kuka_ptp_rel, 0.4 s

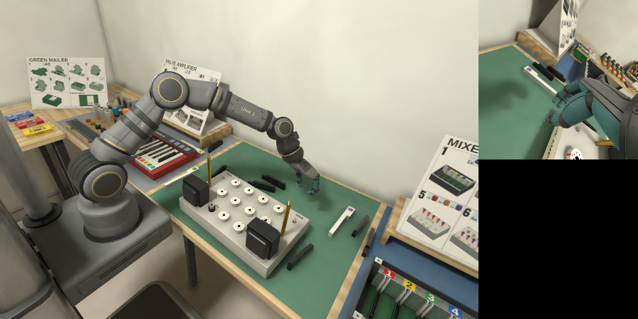R joints 4 46 -39 79 -2 37 70, 517 -343 117, 17 1 -99, -5 -100 -2, 22, tips 13 22 104, 18 56 106, 3 56 106. Torso joints 542. Base. Camera -87 -539 610, 65 51 -56, 64 -77 5

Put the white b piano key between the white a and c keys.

PTP_REL {A1 16.48, A2 18.42, A3 4.51, A4 -31.76, A5 4.15, A6 7.94, A7 -4.07}
GRIP(22.1)
